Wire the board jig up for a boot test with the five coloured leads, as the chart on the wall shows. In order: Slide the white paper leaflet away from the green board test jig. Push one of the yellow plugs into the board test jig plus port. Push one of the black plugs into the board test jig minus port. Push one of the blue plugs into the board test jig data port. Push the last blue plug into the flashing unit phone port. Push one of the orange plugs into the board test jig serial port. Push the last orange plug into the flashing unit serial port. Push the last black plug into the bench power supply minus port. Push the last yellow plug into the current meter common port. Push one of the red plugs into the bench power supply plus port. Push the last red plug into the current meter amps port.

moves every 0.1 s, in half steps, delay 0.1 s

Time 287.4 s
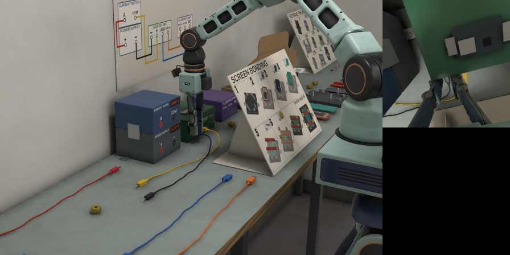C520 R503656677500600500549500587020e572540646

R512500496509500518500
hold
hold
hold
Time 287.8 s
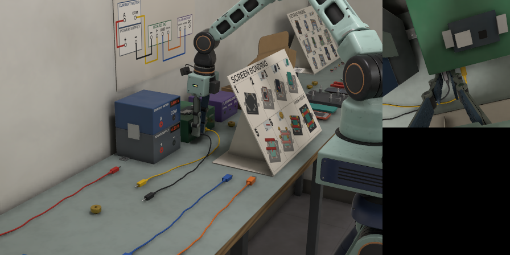C520 R505656676492600504549500587020e576535645

hold
R500500500500500500480
hold
hold
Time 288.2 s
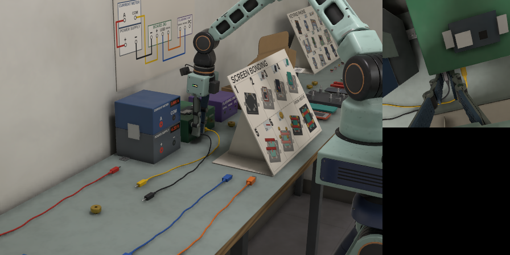C520 R505656676492600504549500587012e576535645

hold
hold
hold
hold
R495500504
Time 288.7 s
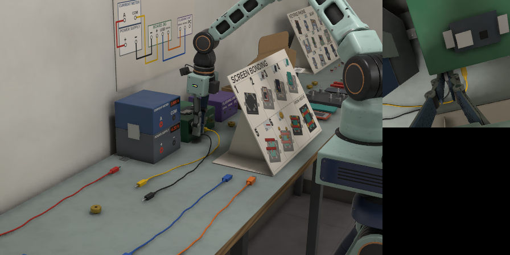C520 R505656676492600504549500587011e576535645

R489500506
R486500508
R483500511
R485500510
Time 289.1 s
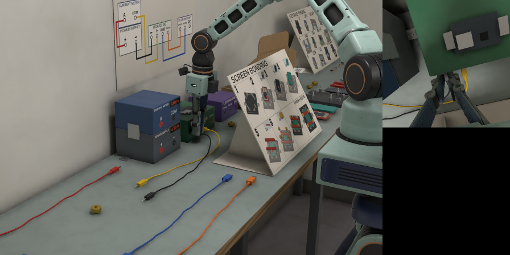C520 R504656676494600503549501587011e575537646

R486500508
R494500505
R503500500
R504500499
